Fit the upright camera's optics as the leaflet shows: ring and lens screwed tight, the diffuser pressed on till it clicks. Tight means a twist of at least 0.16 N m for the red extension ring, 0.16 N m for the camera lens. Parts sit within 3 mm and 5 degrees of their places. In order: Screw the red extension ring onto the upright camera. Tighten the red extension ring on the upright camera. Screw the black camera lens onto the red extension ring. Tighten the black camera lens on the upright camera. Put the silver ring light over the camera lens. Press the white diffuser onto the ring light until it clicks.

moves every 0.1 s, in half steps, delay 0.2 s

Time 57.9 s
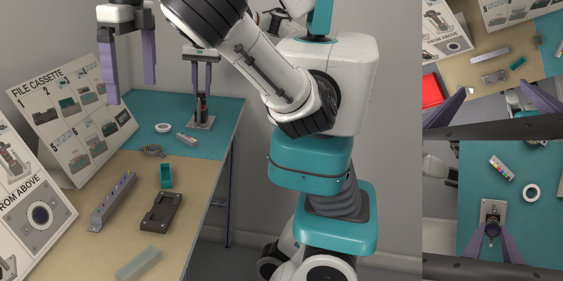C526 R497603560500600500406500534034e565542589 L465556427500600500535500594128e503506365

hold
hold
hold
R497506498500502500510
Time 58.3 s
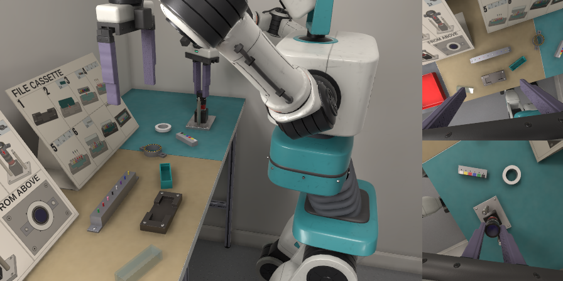C526 R497603560500600500432500574034e565542589 L465556427500600500535500594128e503506365

R497506498500502500507
hold
hold
hold
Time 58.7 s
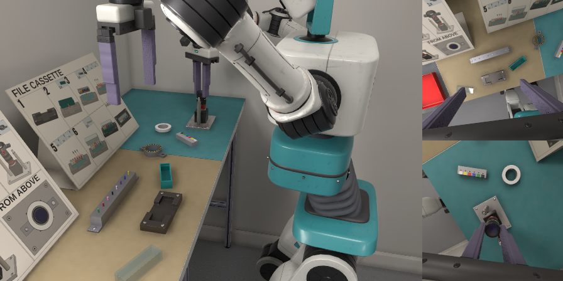C526 R497603560500600500433500574034e565542589 L465556427500600500535500594128e503506365

hold
R502500501500476500500
R502500501500432500500
R500500500500404500500e502498501
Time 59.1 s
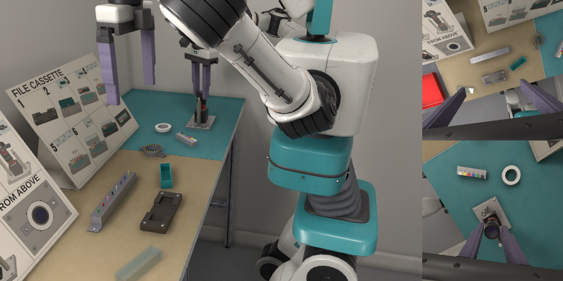C526 R496604560500600500431500573041e565543589 L465556427500600500534500594128e503506365

R500498500500396500500
R500498500499394502500
R500500500500394500500
R499500502500394500500
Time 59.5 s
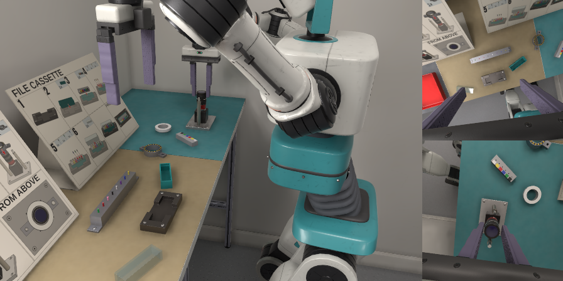C526 R496604560500600500401500510041e565543589 L465556427500600500535500594128e503505365

R500500500500394500500
R500500500500394500500e500502500
R500500500500394500500
R499498502500394500500
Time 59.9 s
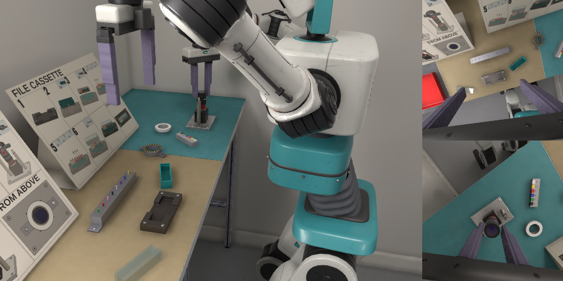C526 R496603560500600500424500435041e565544589 L465557427500600500534500594128e503506365

R499500502500396500500
R500500500500396500500e500502500
R501500498500394500500
R500500500500394500500
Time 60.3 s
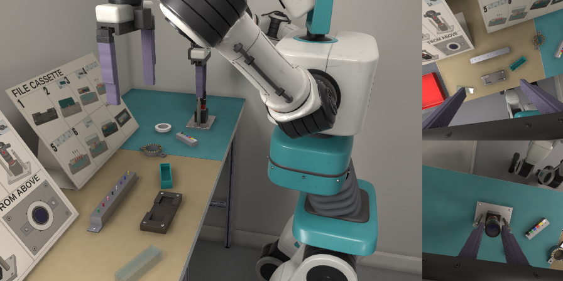C526 R496603560500600500493500400041e565545589 L465556427500600500534500594128e503506365

R502500501500394500500e500500500
R500498500498394499500
R500498500498394499500
R500500500500394500500
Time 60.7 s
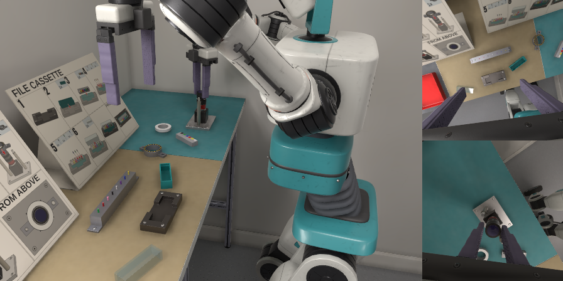C526 R496603560500600500568500426041e565546589 L465556428500600500535500594128e503506365

R500502500500394500500
R500500500500394500500e498498499
R500498500500394500500
R500498500500394500500
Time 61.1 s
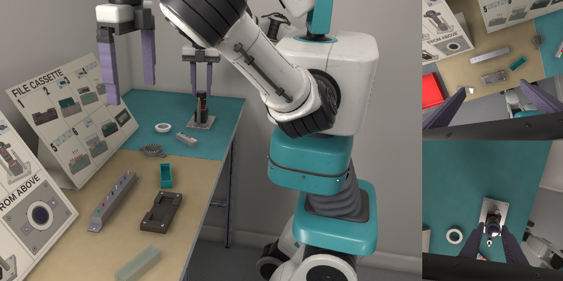C526 R496603560500600500600500498041e565547589 L465556428500600500535500594128e503506365

R500502500500396500500
R499500502500396500500
R502500501500394500500
R500500500500394500500e500500500
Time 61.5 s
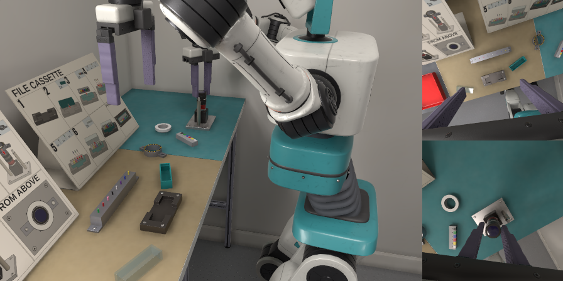C526 R496603560500600500571500570041e565547589 L465556427500600500534500594128e503506365

R500500500500394500500
R500498500500414500460
R500500500500448500500
R500500500500476500500
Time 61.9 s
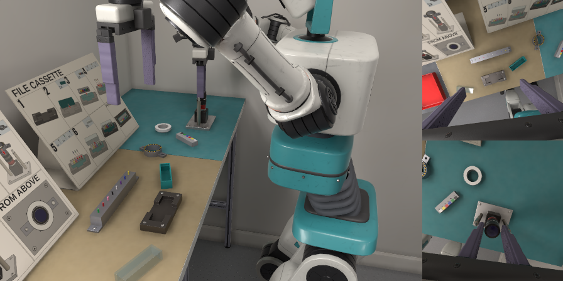C526 R497603560500600500501500600041e565548589 L465556428500600500535500594128e503505365

hold
R499500502500498500500
hold
hold
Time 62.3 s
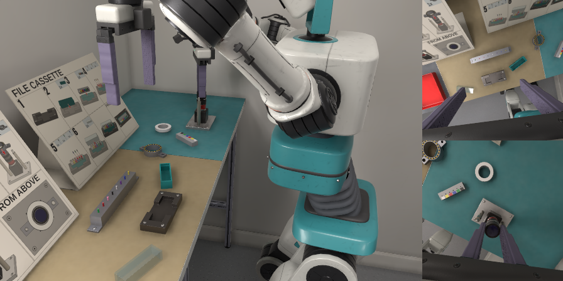C526 R497603560500600500483500599033e565548589 L465556427500600500534500594128e503506365

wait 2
R499500502500546500500
R499502502500590500500e504490500
R499502502500606500500
R499502502500606500500
R500502500500606500500
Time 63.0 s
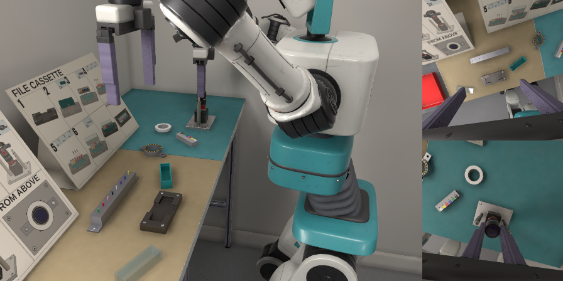C526 R497603560500600500516500599033e565548589 L465557427500600500534500594128e503506365

R500502500500606500500
R500502500500606500500
R500502500500606500500
R500502500500606500500e498494499
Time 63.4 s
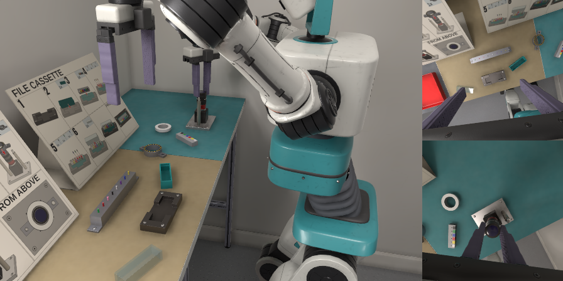C526 R497603560500600500582500557033e565547589 L465556427500600500535500594128e503506365

R498502499500606500500
R498502499500606500500
R497502501500606500500
R497502501500606500500e498494499
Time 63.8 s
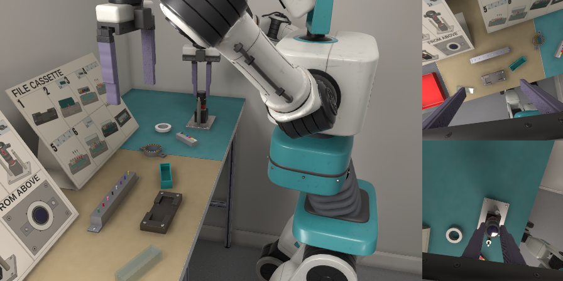C526 R497603560500600500598500480033e565546589 L465556428500600500535500594128e503506365

R497502501500606500500
R497502501500606500500
R497502501500606500500
R497502501500606500500e503490499
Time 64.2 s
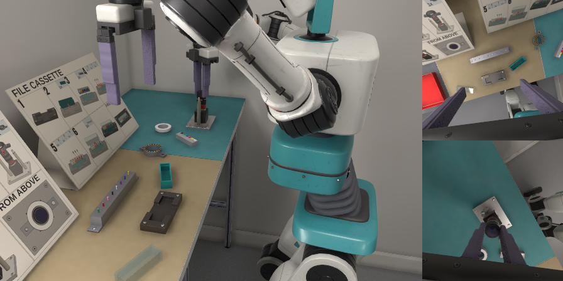C526 R497603560500600500554500416033e565546589 L465556427500600500535500594128e503505364

R497502501500606500500
R497502501500606500500
R496502502500606500500
R496502502500606500500
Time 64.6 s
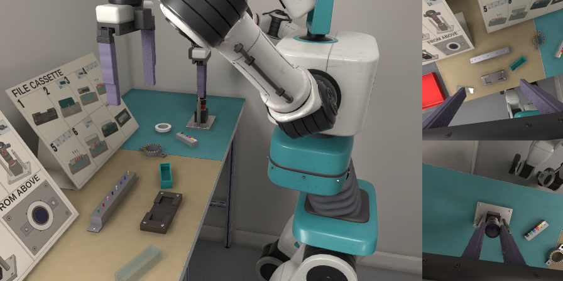C526 R497603560500600500477500403033e565544589 L465557427500600500534500594128e503506365

R496502502500606500500
R496502502500606500500e503490499
R498502503500606500500
R498502503500606500500
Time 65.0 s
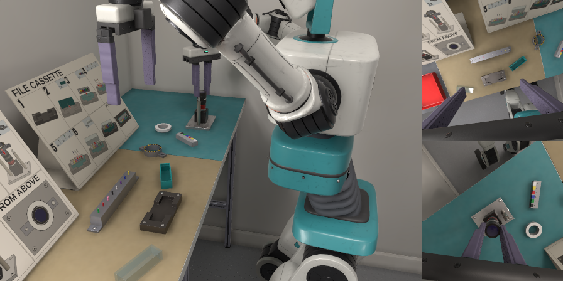C526 R497603560500600500414500449033e565544589 L465556427500600500534500594128e503506365

R498502503500606500500
R498502503500606500500
R498502503500600500510
R499502502500570500508
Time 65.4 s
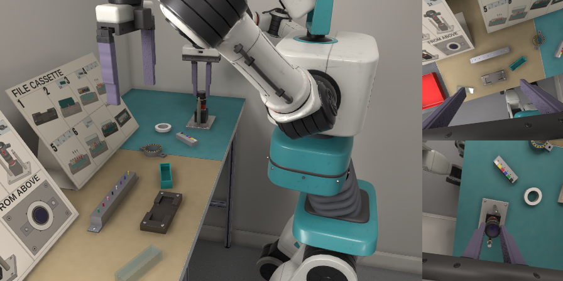C526 R497603560500600500404500527033e566543589 L465556427500600500534500594128e503506365

R499502502500538500500
R499502502500516500500
hold
hold
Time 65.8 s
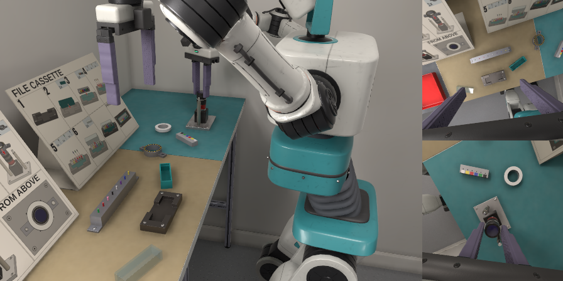C526 R497603560500600500431500572041e566543589 L465556427500600500535500594128e503506365

hold
hold
R500500500500456500500e498496499
R500500500500410500500
R500500500500394500500
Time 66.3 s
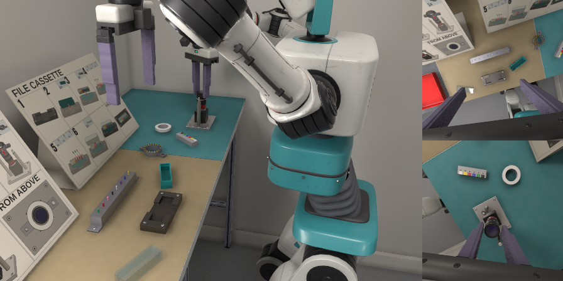C526 R496603560500600500432500574041e566543589 L465556428500600500535500594128e503506365

R500500500500394500500
R500500500500394500500
R500500500500394500500e502502501
R500500500499394502500
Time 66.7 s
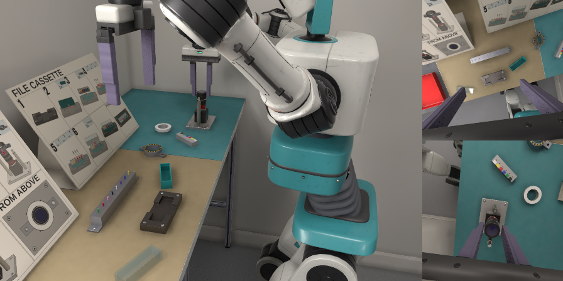C526 R496603560500600500400500509041e565543589 L465557428500600500534500594128e503506365

R500500500499396502500
R500500500500396500500
R500500500500394500500e500498500
R500500500500394500500
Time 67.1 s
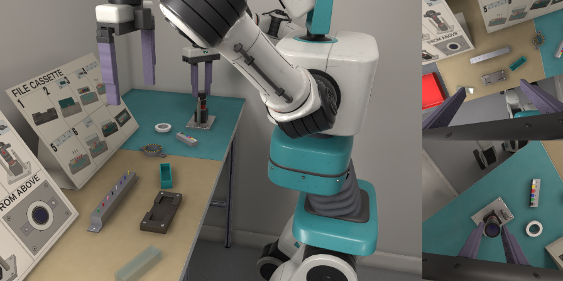C526 R497603560500600500424500435041e565544589 L465556427500600500534500594128e503506365

R500500500500394500500
R500500500500394500500
R500500500500394500500
R500500500500394500500
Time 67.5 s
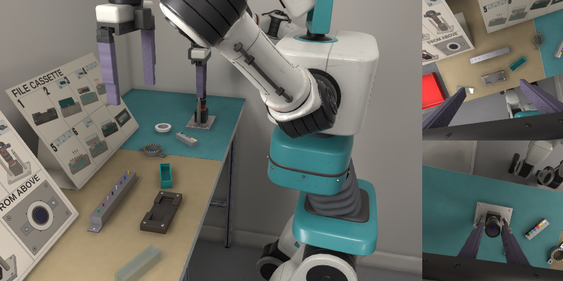C526 R497603560500600500494500400041e565545589 L465556427500600500534500594128e503505365

R500500500500394500500e500502500
R500500500500396500500
R500500500498396499500
R500500500498394499500
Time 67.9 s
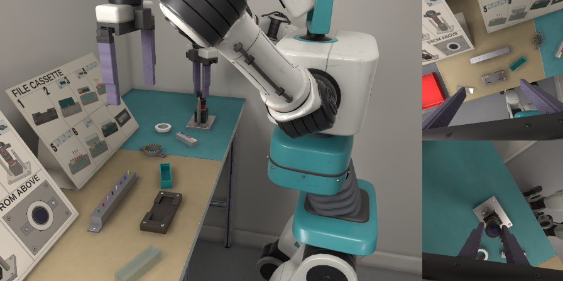C526 R496603560500600500568500427041e565546589 L465556427500600500534500594128e503506365

R500500500500394500500e500500500
R500500500500394500500
R500500500500394500500
R500500500500394500500
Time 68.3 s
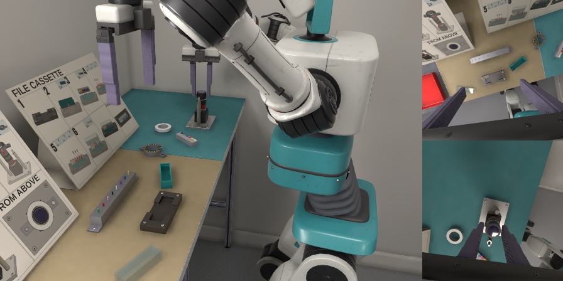C526 R497603560500600500600500498041e565547589 L465556428500600500535500594128e503505365

R500500500500394500500e500502500
R500500500500394500500
R499500502500396500500
R500500500500396500500
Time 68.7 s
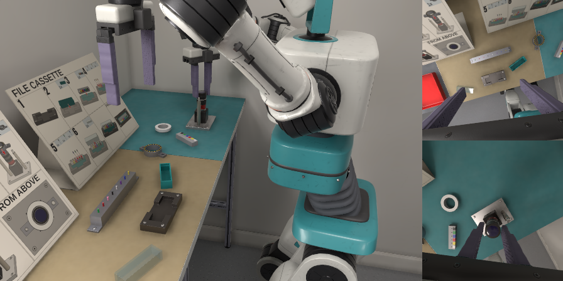C526 R496603560500600500571500571041e565548589 L465557427500600500534500594128e503505364

R500500500500400500460e498498499
R500500500500430500500
R500500500500464500500
R500500500500486500500
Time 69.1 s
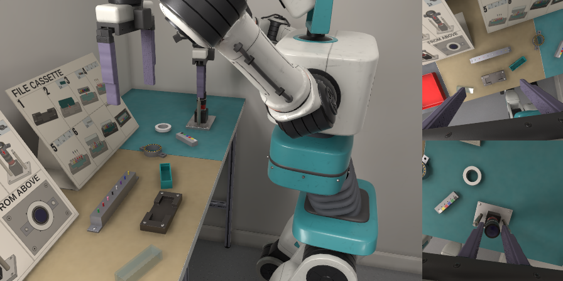C526 R496603560500600500501500600041e565548589 L465557428500600500534500594128e503506365

R501502503500496500500
hold
hold
hold
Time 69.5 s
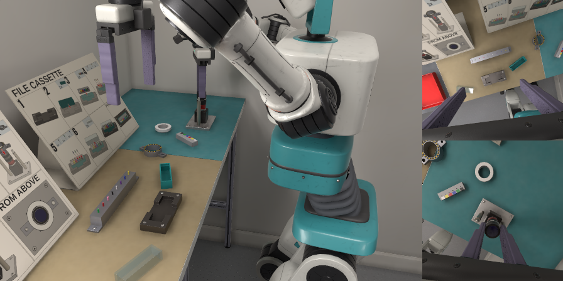C526 R496603560500600500484500599034e565548589 L465556427500600500534500594128e503506365

hold
R501502503500544500500
R501502503500590500500
R502502501500606500500
R500502500500608500500e498494499
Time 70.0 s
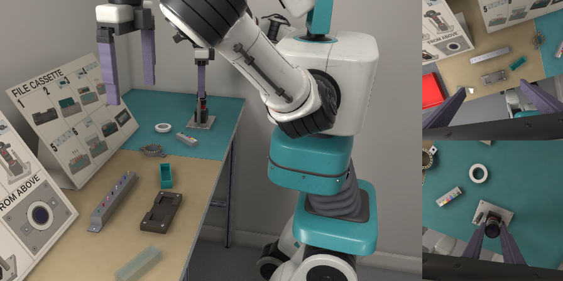C526 R496603560500600500506500600034e565548589 L465556427500600500535500594128e503506365

R500502500501606498500
R500502500500606500500
R500502500500606500500
R500502500500606500500e503490499
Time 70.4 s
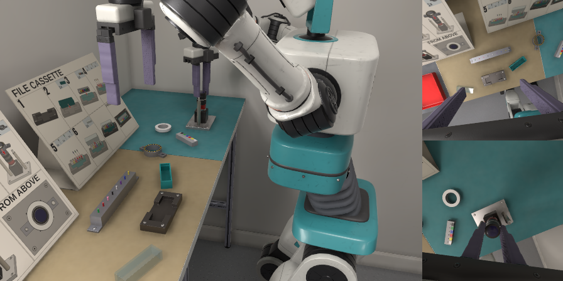C526 R496603560500600500576500565034e565547589 L465556428500600500535500594128e503505365

R500502500500606500500
R498502499500606500500
R498502499500604500500
R498502499500604500500
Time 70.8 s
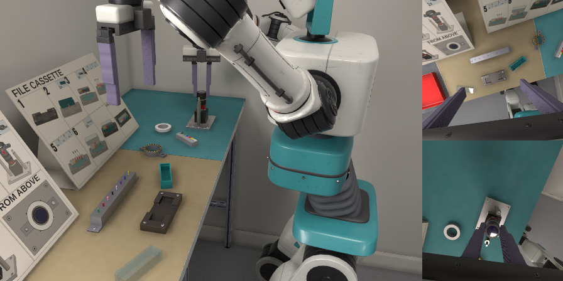C526 R497603561500600500599500490034e565546589 L465556427500600500534500594128e503506365

R498502499500606500500
R498502499500606500500
R497502501500606500500e498494499
R496502500500606500500
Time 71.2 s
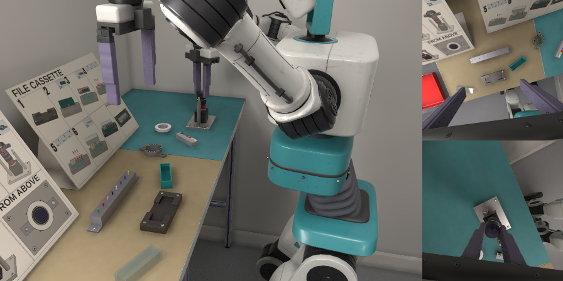C526 R497603560500600500562500422034e565546589 L465556427500600500535500594128e503506365

R496502500500606500500
R497502501500606500500e503490499
R496502502500606500500
R496502502500606500500
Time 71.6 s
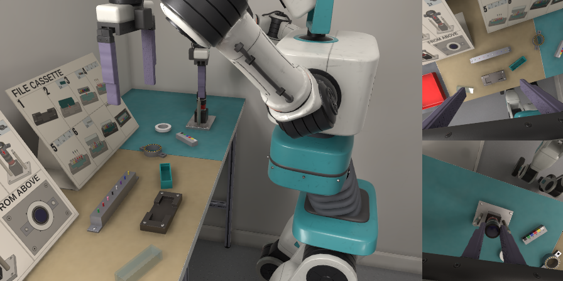C526 R497603560500600500487500401034e565545589 L465556427500600500534500594128e503506365

R496502502500606500500
R496502502500606500500
R496502502500606500500
R496502502502606501500
